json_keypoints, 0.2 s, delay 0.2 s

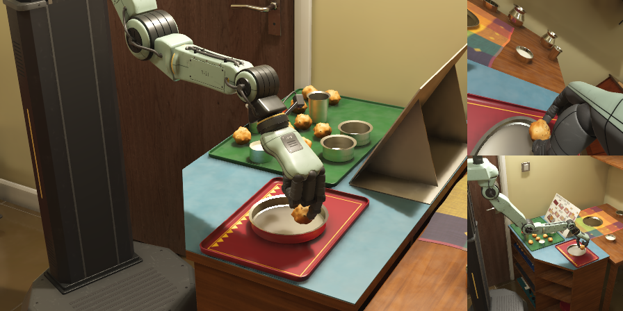R 781 67 73, -1 0 -100, 100 -6 -1, 19, tips 19 30 149, 20 83 150, 8 52 81, -13 49 72. Camera 1797 -844 861, -72 53 -44, 60 80 -3
{"arm": {"points": [782.2, 66.8, 192.7, 762.0, 68.0, 72.8, 800.7, 65.8, 72.5], "thumb": [19.4, 30.0, 148.7], "index": [19.8, 83.2, 149.6], "middle": [8.3, 52.3, 81.3], "ring": [-13.3, 49.4, 72.1]}}

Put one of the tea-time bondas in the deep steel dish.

{"arm": {"points": [784.0, 64.4, 166.8, 772.2, 64.7, 46.8, 796.0, 63.3, 46.8], "thumb": [19.9, 33.3, 148.2], "index": [20.1, 79.8, 149.0], "middle": [8.3, 52.4, 81.2], "ring": [-13.3, 49.4, 72.4]}}
